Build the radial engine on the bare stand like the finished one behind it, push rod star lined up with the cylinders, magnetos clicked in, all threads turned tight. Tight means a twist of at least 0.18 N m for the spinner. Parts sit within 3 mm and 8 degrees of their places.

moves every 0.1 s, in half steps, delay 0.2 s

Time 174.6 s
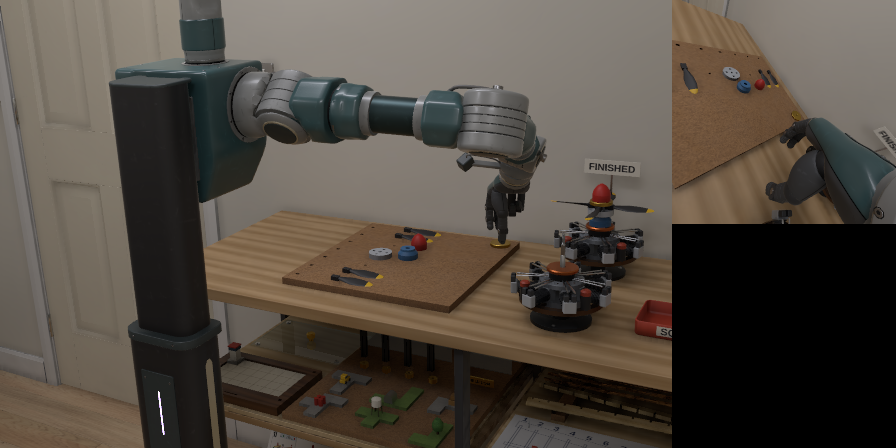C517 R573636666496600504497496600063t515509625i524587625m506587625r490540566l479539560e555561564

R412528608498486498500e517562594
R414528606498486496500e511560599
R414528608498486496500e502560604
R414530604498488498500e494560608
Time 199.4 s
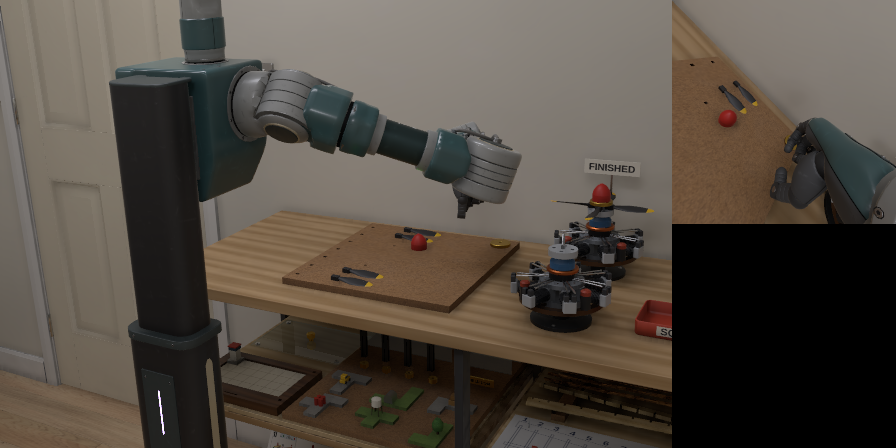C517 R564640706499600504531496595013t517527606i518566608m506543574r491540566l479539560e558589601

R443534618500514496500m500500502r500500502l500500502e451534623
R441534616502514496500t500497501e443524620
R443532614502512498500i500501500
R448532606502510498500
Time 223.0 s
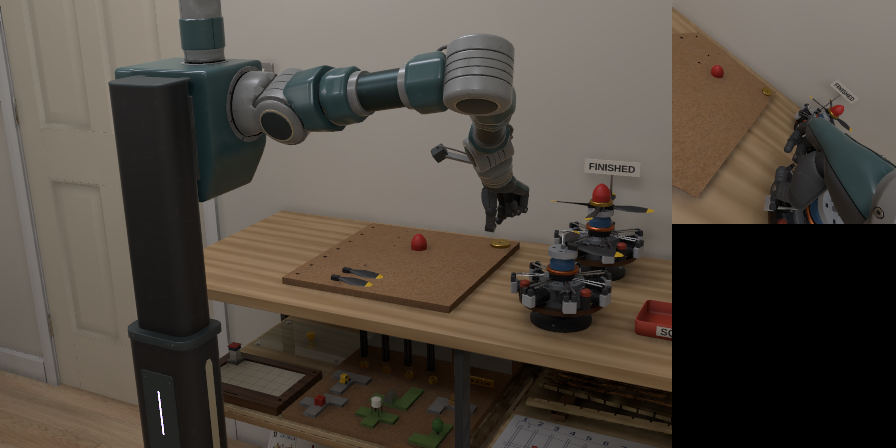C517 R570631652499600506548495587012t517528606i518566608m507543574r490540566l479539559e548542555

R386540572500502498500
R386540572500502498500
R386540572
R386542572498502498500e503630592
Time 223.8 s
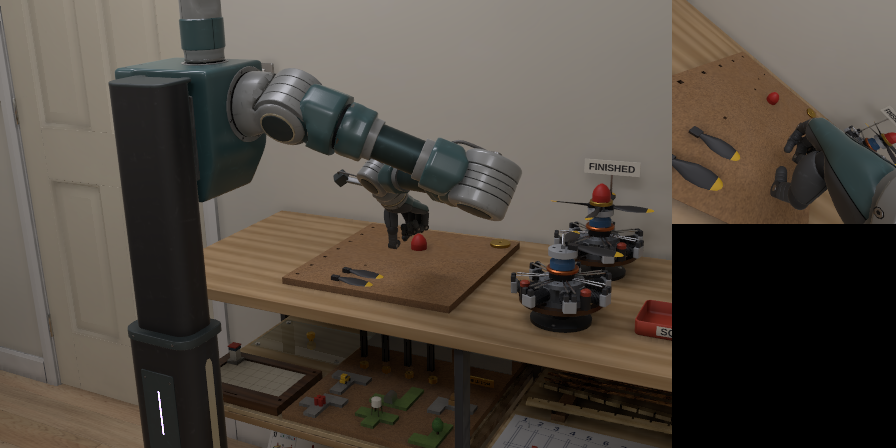C517 R525648681502600506550494586012t517528606i518566608m507543574r490540566l479539559e555590582

R405538557500500498500e449576588
R424536544e455556567
R443536532
R467532518
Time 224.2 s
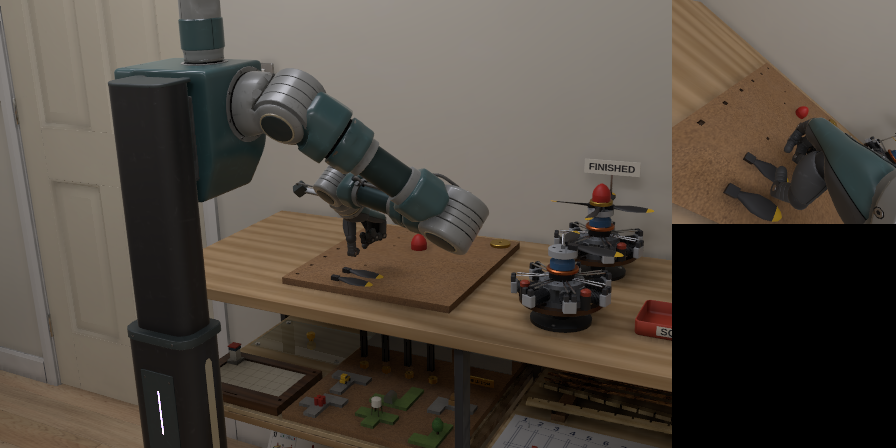C517 R504656693503600506550493586012t517528606i518566608m507543574r490540566l479539559e545611603

R485526507
R496514500
R498506500500500500500
R496500500
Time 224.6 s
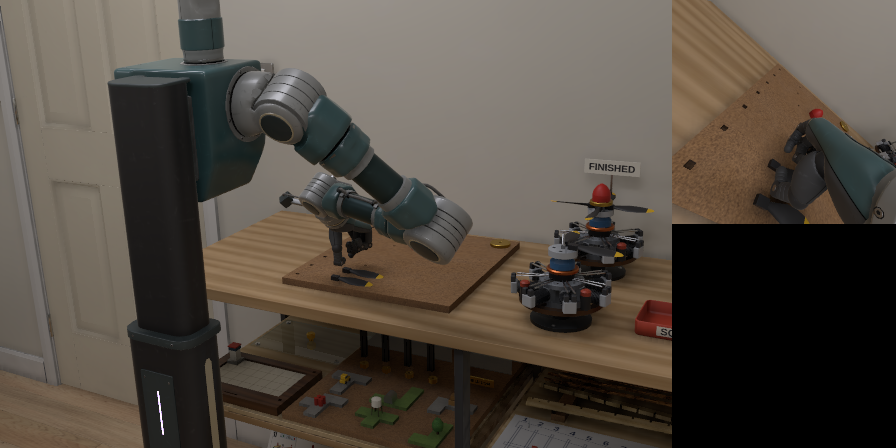C517 R499662697503600506550493586012t517528606i518566608m507543574r490540566l479539559e539617609

hold
hold
R500510496504500506500
R502522494505498510500
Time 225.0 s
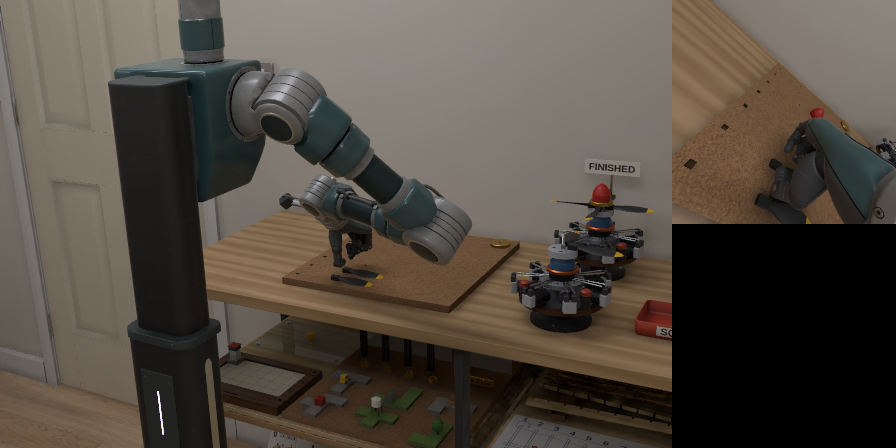C517 R499662697503600506551493586012t517528606i518566608m507543574r490540566l479539559e539617609

R502526494505498508500
R498522498504498504500
R496516500
hold
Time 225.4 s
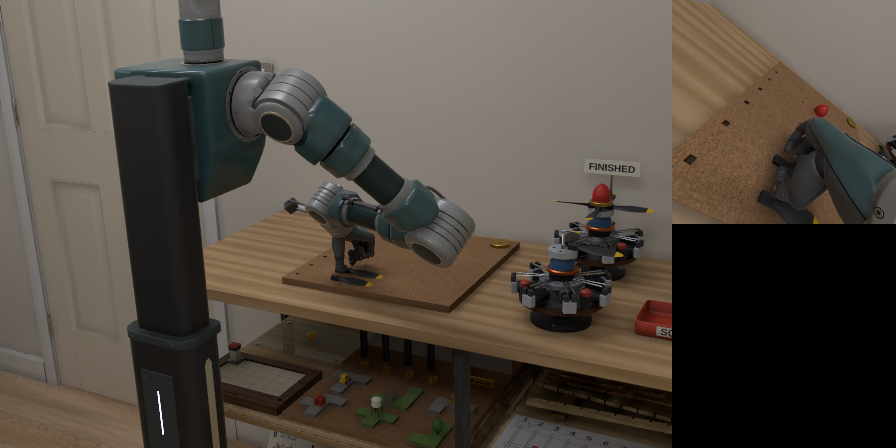C517 R499666696498600509550493586012t517528606i518566608m507543574r490540566l479539559e540617605

R496506498
Rt500498501
hold
Rt500497501
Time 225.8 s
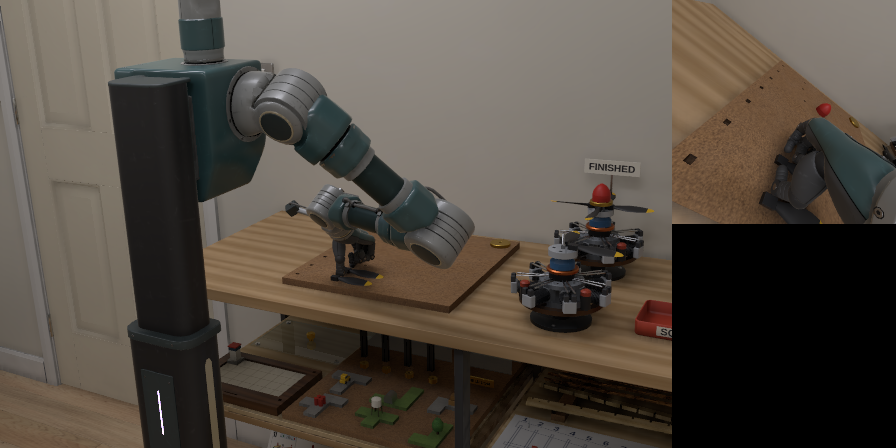C517 R499667697497600509550494586010t517530606i518566608m507543574r490540566l479539559e540617605

Rt500500501i500497500
R496504496t500503500i500495500
Ri500495500
R498504498t500503500i501495500
R498502500i501495500
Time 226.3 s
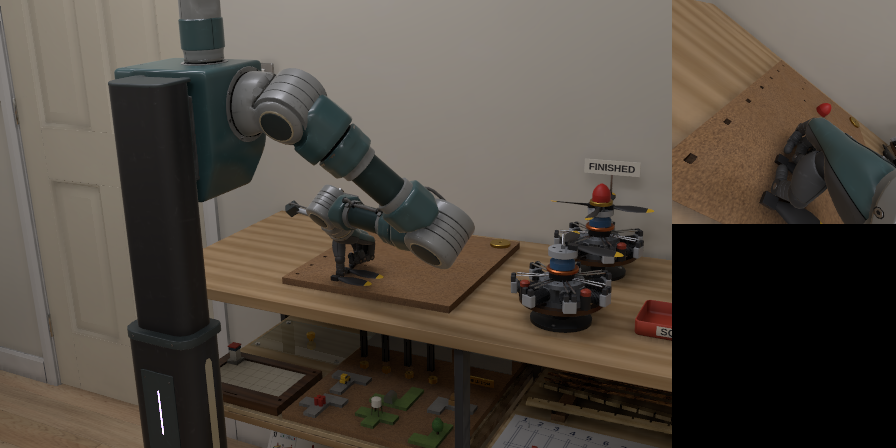C517 R499668697497600509550494587007t517531606i518564608m507543574r490540566l479539559e540617605

Rt500502500i501495500
hold
Rt500500499i500498498
Rt501503498i501496497m500500497r500500497l500500498
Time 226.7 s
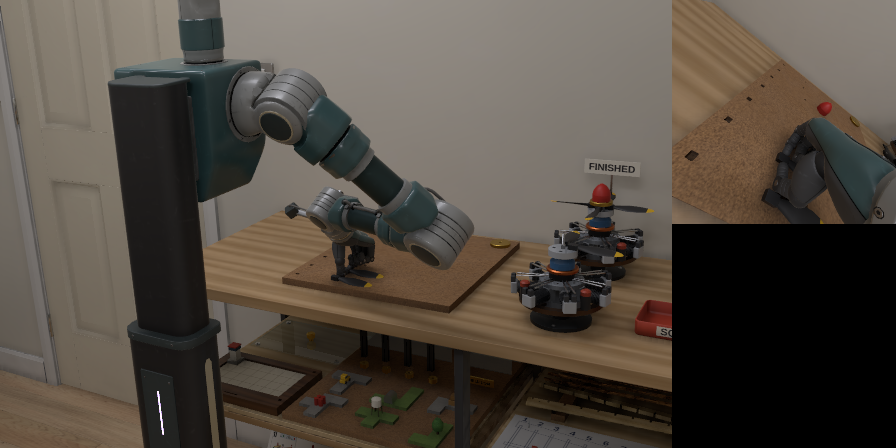C517 R499668696497600509550494586002t517534606i519558609m507543574r490540566l479539559e539618604

Rt501505497i501494496
Rm500500497r500500497l501500497
Rt501506498i501493497m500500497r500500497
R498500500m500500497r500500497l501500498
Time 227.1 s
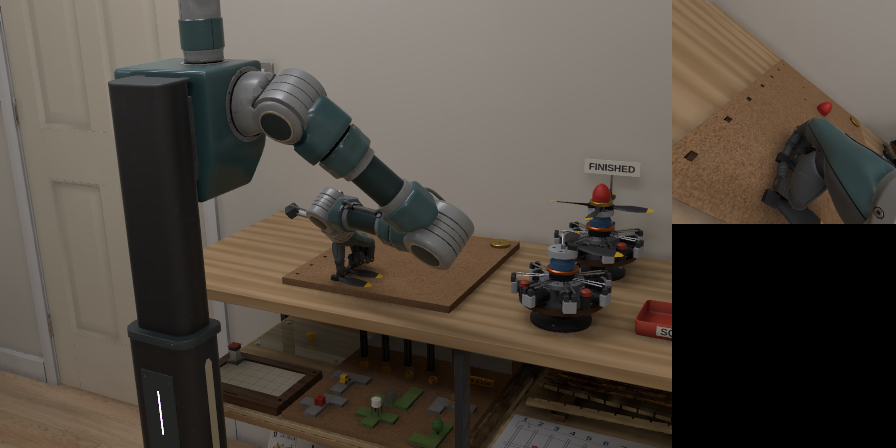C517 R499668696497600509550494586001t518534606i519557608m507543572r490540564l479539558e539618604

Rm500500497r500500497l500500498
Rm500500497r500500497l500500498
hold
Rm500500497r500501498l500501498
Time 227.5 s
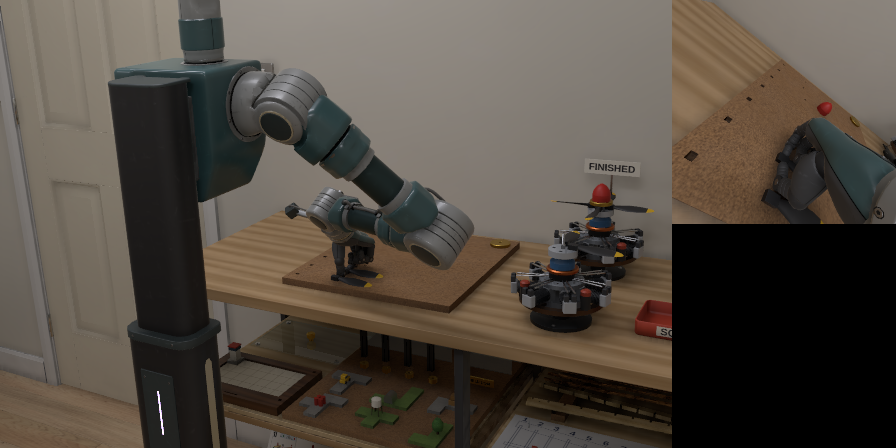C517 R499668696497600509550494586001t518534606i519557608m507543568r490540561l479539555e539618604

R496496500
R496484500
R502466496500502500500t500506497m500501499r499501499l500501499
R513446489498508500500e520478500
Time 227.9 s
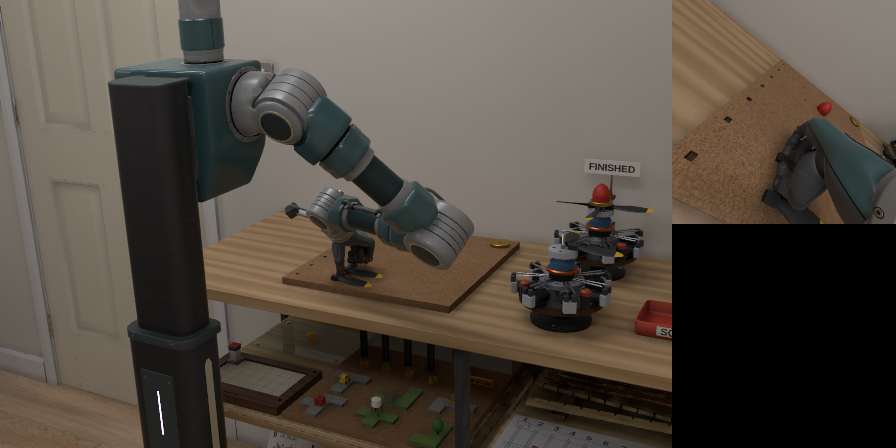C517 R499668696497600509550494586001t518534606i519557608m507543564r491541558l479540552e539618604

R532438474498516500500e527470488
R559436456498526498500m500501499r500501499l500501499e532462468
R581442440496534498500e536456449
R594450431494540500500e537448439
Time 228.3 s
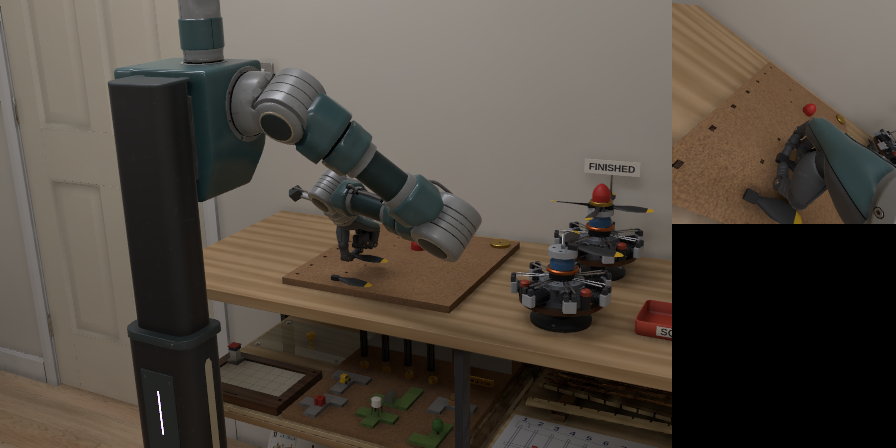C517 R504657693498600508556494582002t517534606i519557608m507544563r490541557l478541552e542614604

R598458427494544500500e533444436
R600462425494548500500e529440436
R600464425494550500500e525438440
R600462427494552500500e523434442
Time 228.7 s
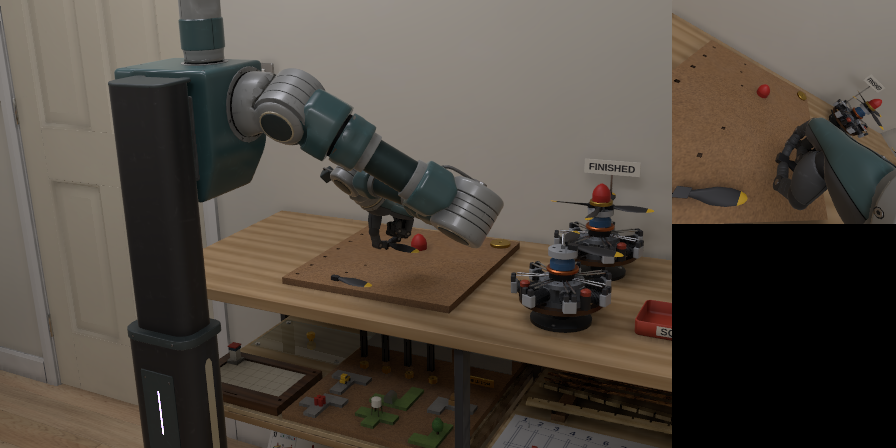C517 R523648679500600505577497563002t517534606i519557608m507545563r490542556l478542551e550604592

R602462428494552502500
R602462426494554502500
R602464424494554502500
R600462425494554504500
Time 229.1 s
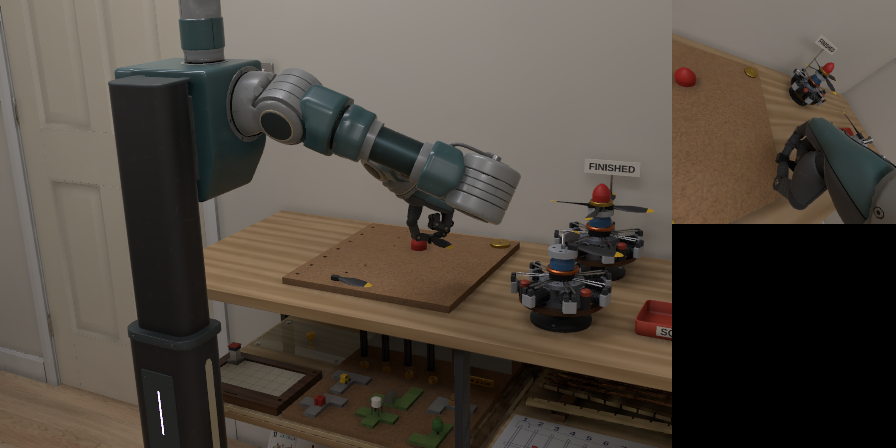C517 R545640663500600501595500531002t517534606i519557608m507545563r490542556l478542551e554591580

R600462425494552504500
R600460425494550504500
R600462425496548504500
R602462426496546504500
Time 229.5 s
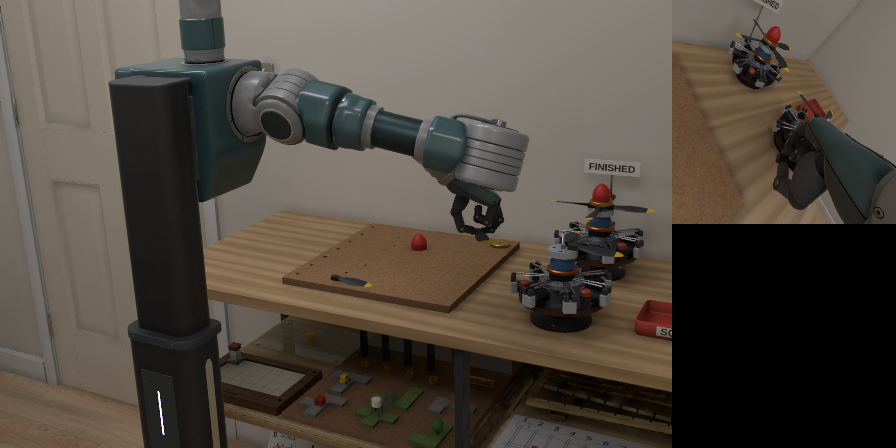C517 R566633648497600498600503494002t517534606i519557608m507545563r490542556l478542551e556575570

R598466427498542502500
R589476433498536502500
R575494443498528502500
R553518458498520502500
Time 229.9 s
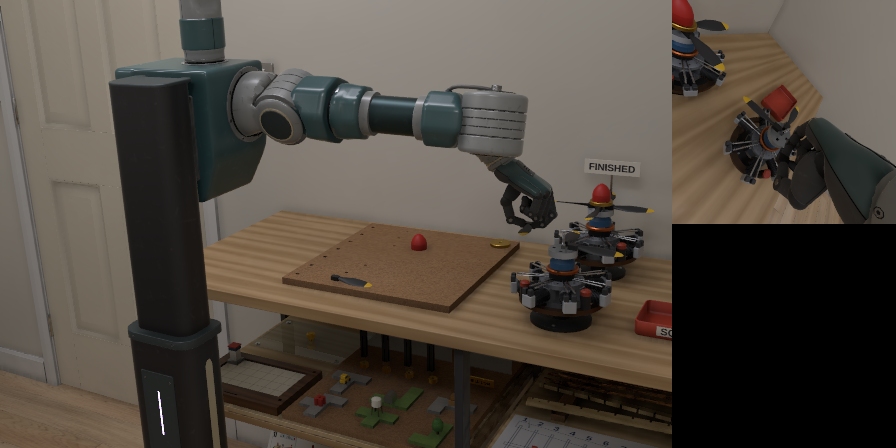C517 R587626633493600497593506463002t517534606i519557608m507545563r490542556l478542551e555561564

R530530472498514500500
R511530487
R500520498
hold
